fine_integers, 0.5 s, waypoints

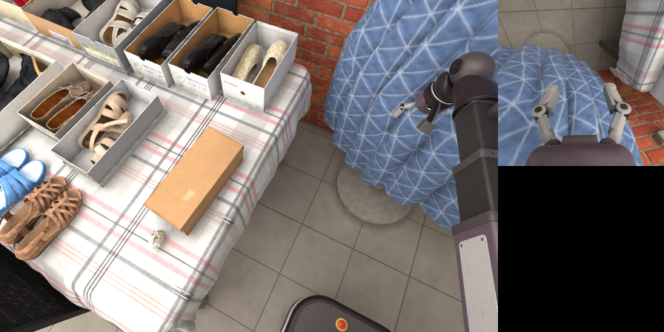R 678 228 244, 0 20 -98, -2 98 20, 55. Camera 100 374 883, 38 23 -90, 46 -89 -3
67838,22763,24418,-271,31206,3096,5482

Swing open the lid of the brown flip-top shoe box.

55328,36820,26985,-795,30303,8527,5482
